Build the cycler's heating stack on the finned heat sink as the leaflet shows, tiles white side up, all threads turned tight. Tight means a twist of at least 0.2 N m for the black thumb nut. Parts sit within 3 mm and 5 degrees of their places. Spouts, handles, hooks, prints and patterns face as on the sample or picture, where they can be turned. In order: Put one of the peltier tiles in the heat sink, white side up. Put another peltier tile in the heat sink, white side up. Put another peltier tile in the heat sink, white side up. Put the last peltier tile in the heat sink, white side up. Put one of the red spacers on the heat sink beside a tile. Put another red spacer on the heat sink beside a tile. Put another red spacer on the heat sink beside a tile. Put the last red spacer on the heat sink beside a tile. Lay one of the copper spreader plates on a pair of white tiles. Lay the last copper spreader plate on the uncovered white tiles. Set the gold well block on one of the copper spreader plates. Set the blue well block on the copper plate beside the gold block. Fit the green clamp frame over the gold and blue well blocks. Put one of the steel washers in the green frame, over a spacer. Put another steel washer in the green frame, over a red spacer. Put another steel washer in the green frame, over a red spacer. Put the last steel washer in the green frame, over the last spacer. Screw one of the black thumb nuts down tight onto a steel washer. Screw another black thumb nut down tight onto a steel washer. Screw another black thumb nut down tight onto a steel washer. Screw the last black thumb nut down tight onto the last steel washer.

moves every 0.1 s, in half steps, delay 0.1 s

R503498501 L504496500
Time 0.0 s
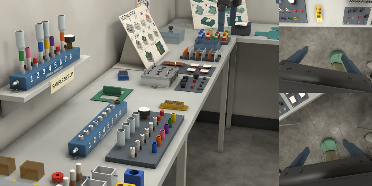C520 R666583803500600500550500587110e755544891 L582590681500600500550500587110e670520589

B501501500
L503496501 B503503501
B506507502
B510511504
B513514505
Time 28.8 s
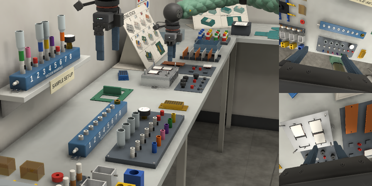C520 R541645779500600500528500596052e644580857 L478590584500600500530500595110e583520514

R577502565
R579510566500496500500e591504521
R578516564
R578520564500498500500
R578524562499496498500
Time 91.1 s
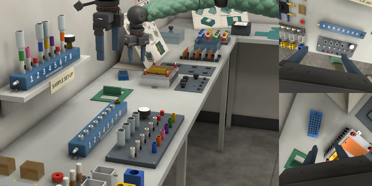C520 R494650772500600500588500547054e604581836 L478590584500600500530500595110e584520514

R460514527500536500500
R460518527501534502500
R462522523501532502500
R469522522500528500500
R474524519500524500500
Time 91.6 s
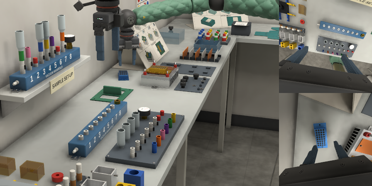C520 R483656779501600500599499517054e598584831 L478590584500600500530500595110e584520514

R480526513499518503500
R491522509501510502500
R498516505501504502500
R501506502
hold
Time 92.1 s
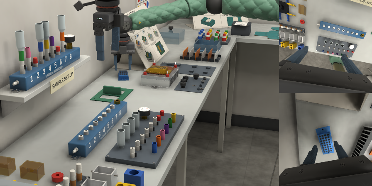C520 R480661781500600500600500508054e596587830 L478590584500600500530500595110e584520514

R501496502500500500500
hold
R503498501
R504506500e490504490
R504514500
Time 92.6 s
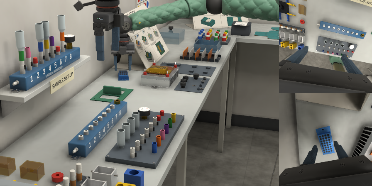C520 R480662781500600500600500508054e596587829 L478590584500600500530500595110e584520514

R504520500500502500500
R504524500
R503520501
R503510501
hold
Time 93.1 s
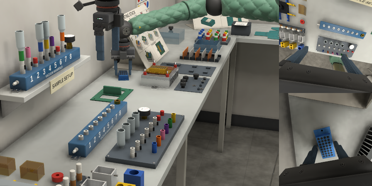C520 R480668781500600500600500507054e596589829 L478590584500600500530500595110e584520514

R503498501
R503496501500500500476
R503498501
hold
hold
R503496501
